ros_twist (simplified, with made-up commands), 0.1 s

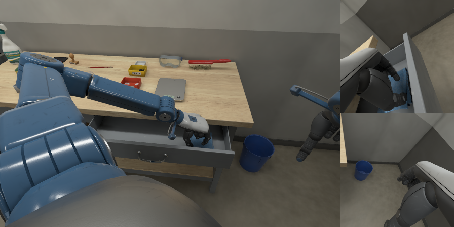R 699 84 1038, 0 0 -100, 100 0 0, 136, tips 21 -16 175, 30 148 177, 6 149 178, -18 150 173, -40 147 146. L 566 442 787, 12 -2 -99, -86 51 -12, 22, tips 21 -36 177, 22 -97 178, 9 -62 105, -14 -57 94, -30 -56 84. Camera 109 70 1498, 46 59 -67, 79 -62 0

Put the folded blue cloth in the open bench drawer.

right_twist: {linear: {x: 0.000, y: 0.000, z: 0.000}, angular: {x: 0.00, y: 0.00, z: 0.00}}
right_gripper: {position: 0.136}
right_thumb: {thumb_x: 0.000, thumb_y: 0.000, thumb_z: 0.000}
right_index: {index_x: 0.000, index_y: 0.000, index_z: 0.000}
right_middle: {middle_x: 0.000, middle_y: 0.000, middle_z: 0.000}
right_ring: {ring_x: 0.000, ring_y: 0.000, ring_z: 0.000}
right_little: {little_x: 0.000, little_y: 0.000, little_z: 0.000}
left_twist: {linear: {x: 0.000, y: 0.000, z: 0.000}, angular: {x: 0.00, y: 0.00, z: 0.00}}
left_gripper: {position: 0.015}
left_thumb: {thumb_x: -0.001, thumb_y: -0.034, thumb_z: -0.010}
left_index: {index_x: 0.001, index_y: 0.021, index_z: -0.010}
left_middle: {middle_x: 0.000, middle_y: 0.000, middle_z: 0.000}
left_ring: {ring_x: 0.000, ring_y: 0.000, ring_z: 0.000}
left_little: {little_x: 0.000, little_y: 0.000, little_z: 0.000}
